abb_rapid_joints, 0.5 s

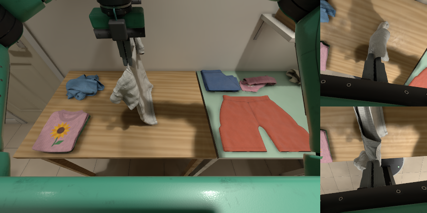R joints 117 7 -87 94 117 -93 83, 460 93 373, 0 1 -100, 10 -100 -1, 2. L joints 108 20 -89 66 -78 104 53, 695 122 374, 0 1 -100, 11 -99 -1, 2. Torso joints 569. Base. Head 0 53. Camera 130 1 592, 60 0 -80, 0 -100 0
T_ROB_R: MoveAbsJ [116.6,6.9,-87.2,93.8,116.8,-93.2,82.8], vmax, fine, tool0;
T_ROB_R: g_MoveTo 2.2;
T_ROB_L: MoveAbsJ [108.5,20.2,-88.6,65.7,-77.7,104.4,53.4], vmax, fine, tool0;
T_ROB_L: g_MoveTo 2.4;
Set_torso [569.4];
Set_base [0.0,0.0,0.0];
Set_head [-0.1,52.8];

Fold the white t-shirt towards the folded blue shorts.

T_ROB_R: MoveAbsJ [117.7,16.1,-82.0,99.9,119.0,-99.4,67.1], vmax, fine, tool0;
T_ROB_R: g_MoveTo 0.5;
T_ROB_L: MoveAbsJ [115.8,20.2,-94.1,67.8,-70.3,103.2,70.5], vmax, fine, tool0;
T_ROB_L: g_MoveTo 0.0;
Set_base [-0.2,0.1,0.0];
Set_head [-0.2,52.8];
